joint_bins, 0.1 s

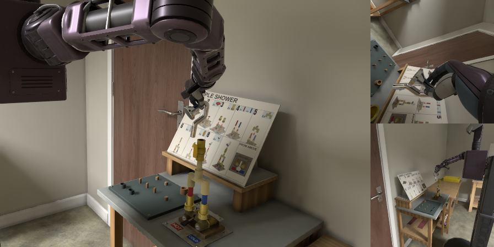R joints 128 72 -144 121 -33 15 83, 462 -172 364, 54 22 -81, 8 95 30, 11, tips 13 27 104, 20 50 105, 5 50 105, -9 36 47, -18 35 43. Torso joints 829. Base. Camera -124 -842 513, 61 76 -23, 79 -62 6

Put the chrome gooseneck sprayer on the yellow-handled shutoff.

120 138 148 120 131 159 114 0 128 128 128 128 128 128 128 128 128 128 128 128 128 128 128 128 128 128 128
